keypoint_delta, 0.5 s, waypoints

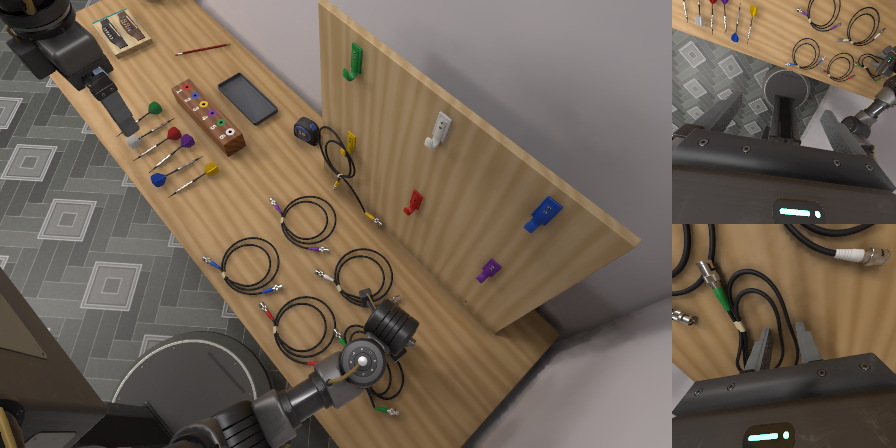R 101 928 162, 1 100 0, 78 -1 62, 33. L -308 426 392, 0 100 0, 73 0 -68, 110. Base. Camera 941, 0 90 44, 100 -1 0

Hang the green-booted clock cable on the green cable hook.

R500500500508500507492500493 L500500500 B500500500
